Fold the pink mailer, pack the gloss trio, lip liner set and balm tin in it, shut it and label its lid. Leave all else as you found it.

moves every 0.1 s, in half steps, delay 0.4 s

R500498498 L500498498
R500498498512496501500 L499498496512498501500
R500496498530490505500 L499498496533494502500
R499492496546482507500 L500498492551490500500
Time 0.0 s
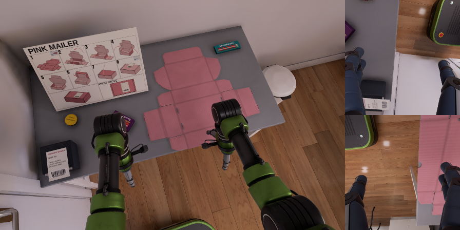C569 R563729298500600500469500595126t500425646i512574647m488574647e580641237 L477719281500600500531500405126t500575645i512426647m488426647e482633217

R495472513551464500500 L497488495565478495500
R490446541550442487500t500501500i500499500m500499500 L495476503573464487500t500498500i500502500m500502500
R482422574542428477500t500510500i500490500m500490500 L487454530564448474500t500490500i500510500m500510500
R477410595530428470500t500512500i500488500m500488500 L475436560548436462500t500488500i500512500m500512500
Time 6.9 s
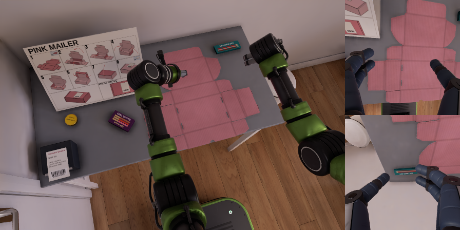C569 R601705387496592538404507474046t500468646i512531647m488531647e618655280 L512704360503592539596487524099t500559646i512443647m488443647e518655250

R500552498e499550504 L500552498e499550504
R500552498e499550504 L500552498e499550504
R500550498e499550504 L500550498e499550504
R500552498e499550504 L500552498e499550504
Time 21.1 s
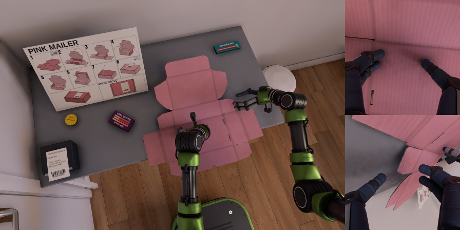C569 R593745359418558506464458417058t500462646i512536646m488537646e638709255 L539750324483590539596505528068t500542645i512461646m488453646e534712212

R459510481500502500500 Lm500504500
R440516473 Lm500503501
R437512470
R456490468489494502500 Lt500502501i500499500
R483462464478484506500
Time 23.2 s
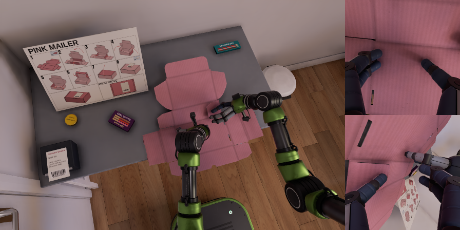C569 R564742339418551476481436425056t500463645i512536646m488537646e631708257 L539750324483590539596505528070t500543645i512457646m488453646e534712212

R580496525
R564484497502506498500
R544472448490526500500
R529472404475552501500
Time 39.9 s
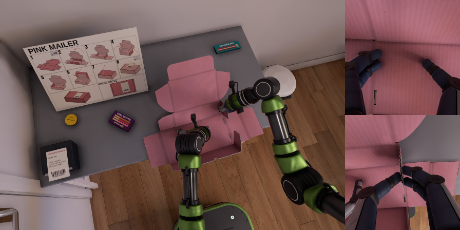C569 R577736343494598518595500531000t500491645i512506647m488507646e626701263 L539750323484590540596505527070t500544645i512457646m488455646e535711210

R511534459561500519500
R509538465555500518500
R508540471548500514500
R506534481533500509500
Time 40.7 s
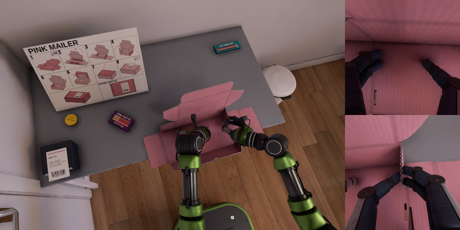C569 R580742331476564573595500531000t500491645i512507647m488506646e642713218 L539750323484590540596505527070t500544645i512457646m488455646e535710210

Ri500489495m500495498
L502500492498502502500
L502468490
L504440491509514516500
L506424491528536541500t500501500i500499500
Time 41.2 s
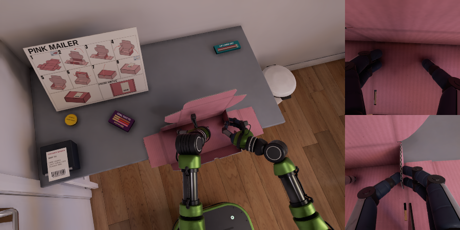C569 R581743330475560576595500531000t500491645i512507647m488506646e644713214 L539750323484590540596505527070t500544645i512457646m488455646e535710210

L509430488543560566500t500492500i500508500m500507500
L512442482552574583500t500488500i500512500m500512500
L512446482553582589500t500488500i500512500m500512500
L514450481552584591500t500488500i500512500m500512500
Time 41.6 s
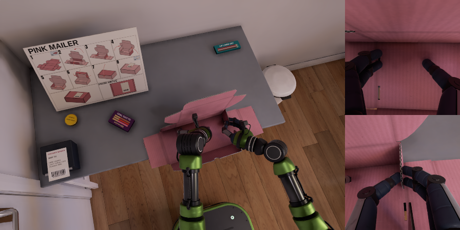C569 R580743331475560576595500531000t500491645i512506646m488507646e644713214 L539745322481589542597509524071t500545645i512457646m488456647e535711210

L515452479550586592500t500488500i500512500m500512500
L518456475546586593500t500494499i500504500m500505499
L520460472543586597500t500498500i500501500m500503500
L523464470538586598500t500496499i500502499m500504499
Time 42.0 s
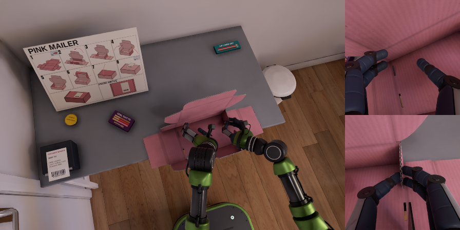C569 R580743331475560576595500531000t500491645i512506646m488507646e644713214 L541735320472561574587549493048t500533645i512468646m488467647e537713198

L525468469536586600500t500487496i500511497m500511497
L528474465534586601500t500499500i500501500m500501500
L530480463531586603500t500492498i500507499m500507499
L533488462529584604500t500505503i500498502m500497502
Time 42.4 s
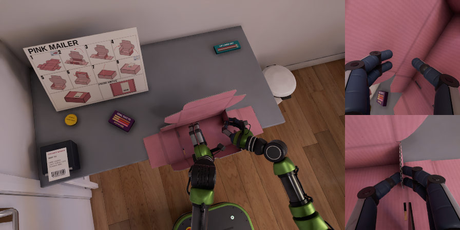C569 R580743331475560576595500531000t500491645i512506646m488507646e644713214 L544727317491527596542588479033t500525645i512474646m488475647e536713184

L533494462527582606500t500504502m500498501
L533500462524580607500i500497501
L533506462522578609500
L531512462521574611500
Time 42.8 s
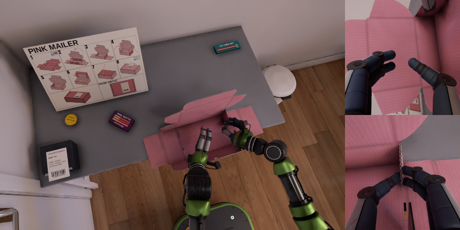C569 R580743331475560576595500531000t500491645i512506646m488507646e644713214 L549722311527514595478597492019t500517643i512481645m488481645e536713176

L533516462519572612500
L533516462519570614500
L534518464516568616500
L534520464516566618500
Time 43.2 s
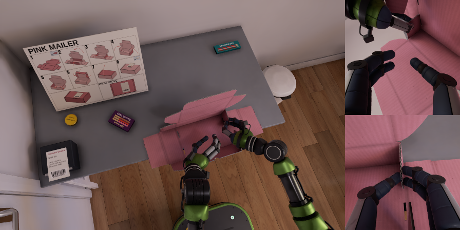C569 R580743331475560576595500531000t500491645i512506646m488507646e644713214 L555722305555528578430567525026t500523646i512478646m488479647e536712173

L538522463515562620500
L542528458515560622500
L546538457515550603500t500499500i500501500m500501500
L543556462510532568500
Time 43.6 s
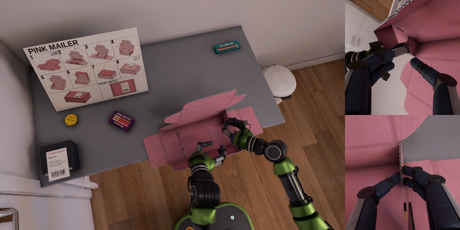C569 R580743331475560576595500531000t500491645i512506646m488507646e644713214 L561726299555558560421512561027t500523646i512478646m488479647e535712171

L533566478
L516562499
L503550517
L494542527
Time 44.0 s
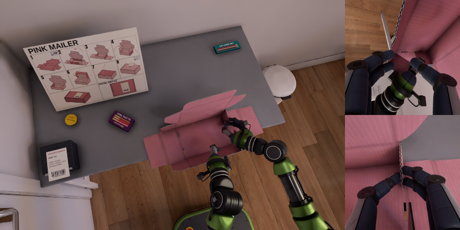C569 R580743331475560576595500531000t500491645i512506646m488507646e644713214 L567731292527581552453464581026t500522646i512478646m488479647e531712171

L492534527t500495500i500505500m500505500
L494520517500500500500
Rt500510495i500490496m500496499 L496510507t500495500m500505500
Lt500495500i500505500m500505500
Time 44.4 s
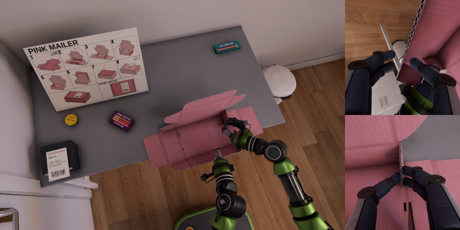C569 R580743331475560576595500531000t500491645i512506646m488507646e644713214 L569741292522582552459459582025t500522646i512479646m488479647e528712170

Lt500495500i500505500m500505500
Lt500495500i500505500m500505500
Lt500494500i500505500m500505500
Lt500495500i500505500m500505500
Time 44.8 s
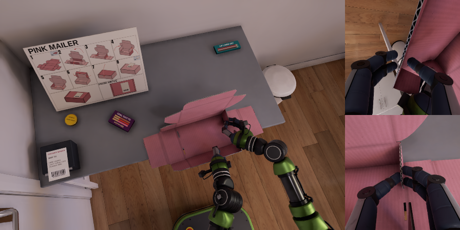C569 R580743331475560576595500531000t500491645i512507646m488507646e644713214 L568745295522582552459459582015t500517646i512484646m488484647e530712172

Li500505500m500505500
Lt500500499i500505500m500500499
Lt500495498i500502499m500504498
Lt500485493i500508496m500512495
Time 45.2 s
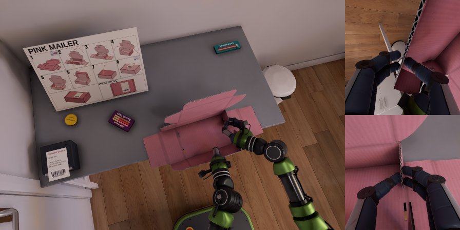C569 R580743331475560576595500531000t500491645i512507646m488507646e644713214 L568745295522582552459459582004t500511646i512489647m488489647e530712172

Lt500476487i500514492m500519491
Lt500474485i500517491m500522490
Lm500522489
Lt500476486
hold
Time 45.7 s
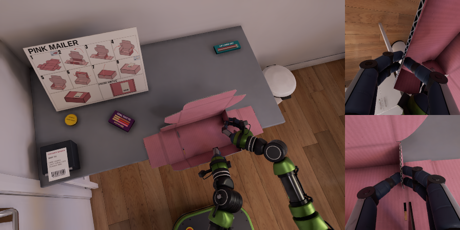C569 R580743331475560576595500531000t500491645i512507646m488507646e644713214 L568745295522582552459459582000t500509646i512494646m488490647e530712172

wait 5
L497496503492500498500
L491490514479500493500
L486486528466502489500
L484486536456502485500
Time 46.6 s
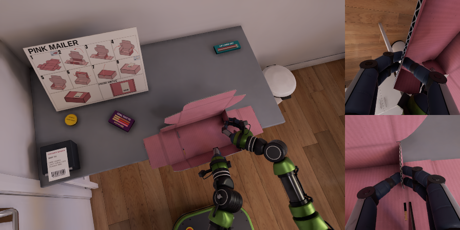C569 R580743331475560576595500531000t500491645i512507646m488507646e644713214 L568745295522582552460459582000t500507645i512495645m488491647e530712172

L485488542450502483500
L487494544448502483500
L488498538454502486500
L493500525
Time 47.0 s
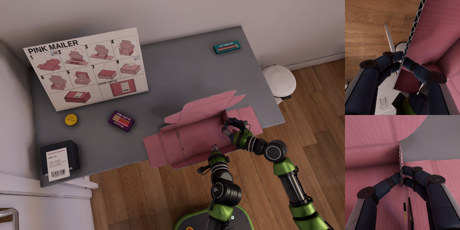C569 R580743331475560576595500531000t500491645i512507646m488507646e644713214 L567743297526587542458470586000t500507645i512495645m488491647e532713176

L495502513484500497500
hold
hold
hold
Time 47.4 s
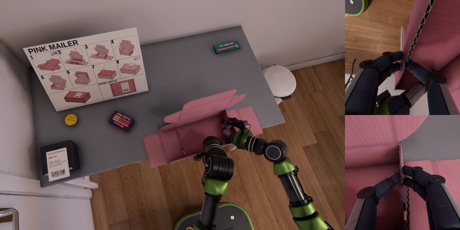C569 R580743331475560576595500531000t500491645i512507647m488507646e644713214 L565742303534592518458498591000t500507645i512494645m488492646e538713194

hold
R500508500 L499504504
R500508502498502500500t500511495i500488495m500494498 L499504506t500480489i500514493m500517492
R499508504t500512495 L496502507502502500500t500483491i500512494m500515493
R499508506500502500500 L496502509t500485492i500511495m500514494
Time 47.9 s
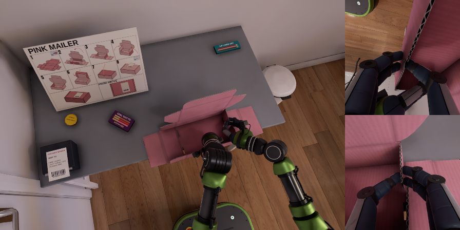C569 R580743331475560576595500531000t500491645i512507647m488507646e644713214 L565742304535593513458503591000t500507645i512494645m488492646e538713198

R499510504509500498500m500493497 Lt500486493m500513495
R500512502517500495500 Lt500487494i500510496m500512495
R500514498524498493500
R501514496528498494500 L500504500t500488494i500509496m500511495
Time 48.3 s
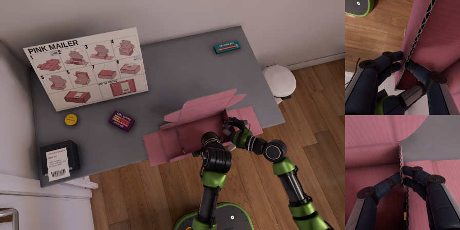C569 R580743331476560577595500530000t500492645i512507647m488507646e644713214 L565742304535593513459502591000t500507645i512494645m488492646e538713199

R501516496530498494500 Lm500511496
R501516496528498494500i500486494m500495498 Lt500491496i500507497m500508497
R501514496520498494500 Lt500497499i500502499m500503499
Lt500501500i500499500m500499500
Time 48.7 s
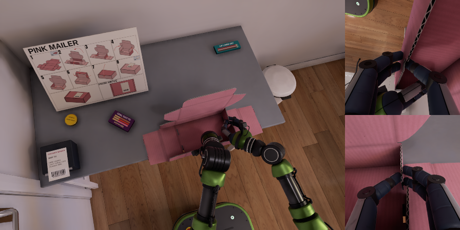C569 R580743332477552582595496530000t500492645i512507647m488506646e644713213 L564742305535593513460502591000t500508645i512494645m488492646e538713199

Lt500502500i500498500m500498500
Lt500503500i500497500m500497500
R500514498502500498500 Lt500504500i500496500m500496500
Ri500484492 Lt500509500i500491501m500491500
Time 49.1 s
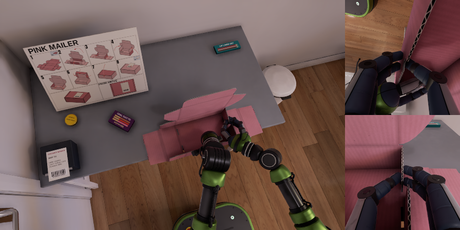C569 R580744332477541588595489530000t500492645i512508648m488506646e646713210 L564742305535593514459502591000t500508645i512493645m488491646e538713199

R500512498 Lm500494500
hold
hold
hold
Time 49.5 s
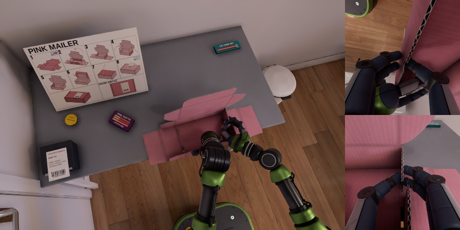C569 R580744332477541588595489530000t500492645i512508648m488506646e646713210 L564743305535593514459502591006t500512645i512490645m488487646e538713199

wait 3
L500494498t500505500i500495500m500495500
Rt500511495m500496499 L501470496504500501500
L501442494508498502500i500495500
L501418496509498504500
L498410502507498504500i500499500
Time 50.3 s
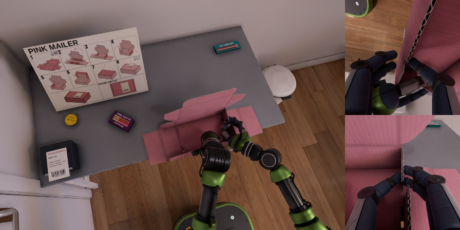C569 R580744332477541588595489530000t500492645i512508648m488506646e646713210 L564743305535593514459502591019t500519645i512483646m488482646e538713199

L483406523507498506500
L467408550507498506500
L450426583507500508500
L443446606507500508500
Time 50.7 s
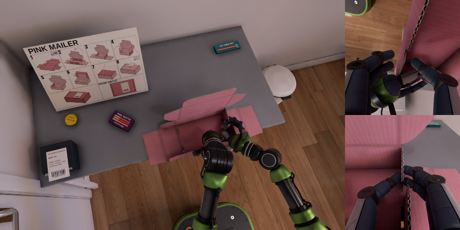C569 R580744332477541588595489530000t500492645i512508648m488506646e646713210 L564735305534592517459499591029t500524645i512477646m488477646e538713199

L446472609
Ri500483491 L456486601
L466494591
L473496580
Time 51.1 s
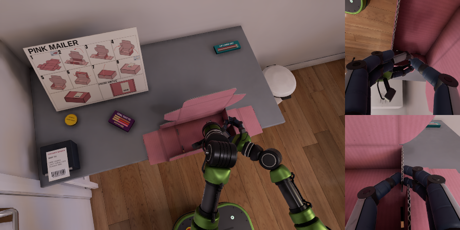C569 R580744332477541588595489530000t500492645i512508648m488506646e646713210 L560721311531593521458494590029t500524645i512477646m488477646e539711208

L482498557
L490498527t500505500i500496500m500496500
L500500480t500516500i500487500m500487500
L505500440t500519500i500487500m500487500
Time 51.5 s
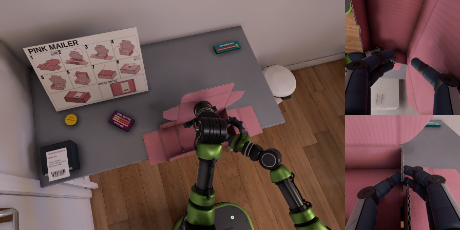C569 R580744332477541588595489530000t500492645i512508647m488506646e646713210 L552718329529593522458492590029t500524645i512477646m488477646e539706223

L494504405500498498500t500517499i500490500m500490500
L473508388500492492500t500511499
L437514393499480475500
R500512498 L407518407496466460500t500499500
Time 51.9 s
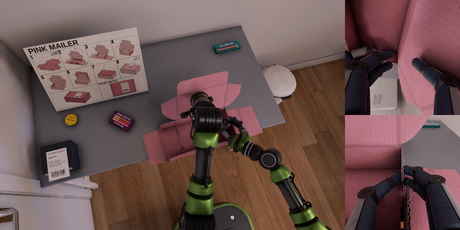C569 R580744332477541588595489529000t500492645i512508647m488506646e646713210 L550717335529593523458491590038t500528645i512473647m488473647e538704228

L383522426497456448500t500494501
L372522440496452444500t500493501
L368524447498452442500
L368528456498452442500
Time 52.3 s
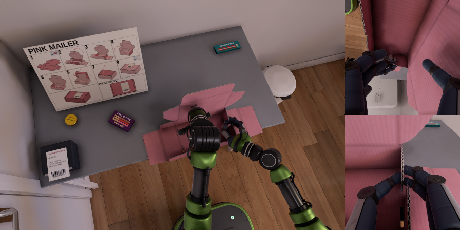C569 R580744332477541588595489529000t500492645i512508647m488506646e646713210 L547718319532592524454492589064t500545645i512464647m488464647e537709214

L373540473498450444500t500499500
L384554500497452446500
L414568539497460454500
L446576572499470467500
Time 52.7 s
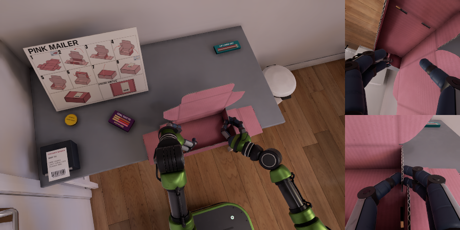C569 R580744332477541588595489529000t500492645i512508647m488506646e646713210 L527722309550580533434511574058t500539646i512463647m488463647e532712202

L477572597
L495562601499492494500
Rt500510496i500482491m500497499 L503540574
L506520540
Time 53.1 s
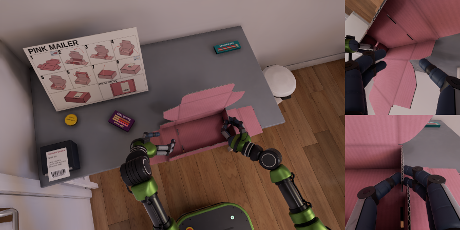C569 R580744332477541588595489529000t500492645i512508647m488506646e646713210 L508729308562562548424535555058t500539646i512463647m488463647e529712200

hold
L503500503
hold
hold
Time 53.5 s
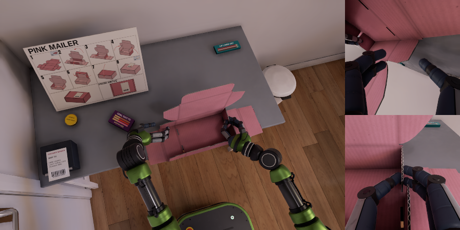C569 R580744332477541588595489529000t500492645i512508647m488506646e646713210 L505740323564557552423542549058t500539646i512463647m488463647e524710210

Rt500517491i500477487m500491496 L521502507
Rt500522488i500473484m500487494 L542504513
Rt500522487i500472483 L560506517
R500512498m500487494 L563504513
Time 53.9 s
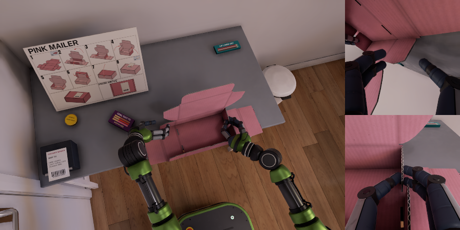C569 R580744332477541588595489529000t500492645i512508647m488506646e646713210 L506740324563557552423541549058t500539646i512463647m488463647e524709211

L544502485493506494500
L526498454486514487500
L518498432480522479500
L528498428475528474500
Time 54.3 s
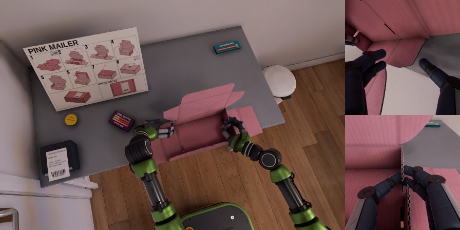C569 R580744332477541588595489529000t500493644i512508647m488506646e646713210 L511741326563558552423541549058t500539646i512463647m488463647e525710211

L547502441474528476500
L566502459478524479500t500499500
L579504484484516486500
L582504507
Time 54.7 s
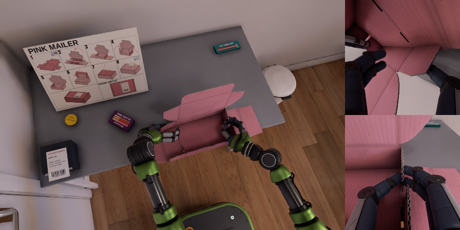C569 R580744332477541588595489530000t500493644i512507647m488506646e646713210 L517741320571556543430550551058t500539646i512463647m488463647e526710209

L577504533t500498500
L567504549
L546502553
L527500545
